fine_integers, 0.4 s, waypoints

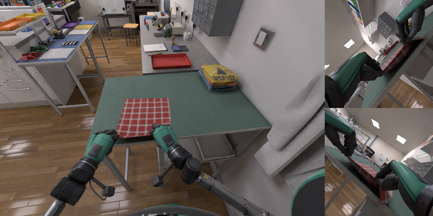R 400 -17 938, 65 29 -71, 64 30 71, 0, tips 13 49 121, 21 54 126, 4 55 125, -12 48 122, -27 50 109. L 401 137 941, 70 -19 -69, -58 41 -71, 0, tips 13 -44 125, 17 -53 126, 4 -50 125, -13 -47 122, -28 -49 109. Base. Head -8 45. Camera 92 -12 1423, 68 -10 -73, -14 -99 0
40008,-1654,93838,13855,21622,8950,0,1304,4893,12064,2121,5356,12605,400,5455,12549,-1250,4752,12190,-2729,4955,10920,40053,13724,94085,-12487,21229,-7574,0,1290,-4416,12465,1699,-5308,12592,394,-4993,12520,-1277,-4689,12172,-2786,-4877,10929,0,0,0,-1398,7848

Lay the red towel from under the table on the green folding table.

38735,-1821,93035,14030,19505,9554,10,1792,6534,11229,1985,3685,11863,437,4680,12166,-1250,4840,12192,-2708,5050,10921,39379,14159,93528,-12445,21289,-7587,0,1876,-7383,11067,1973,-3482,11811,472,-4198,12121,-1277,-4684,12173,-2785,-4873,10929,-26,-1,0,-1403,7849
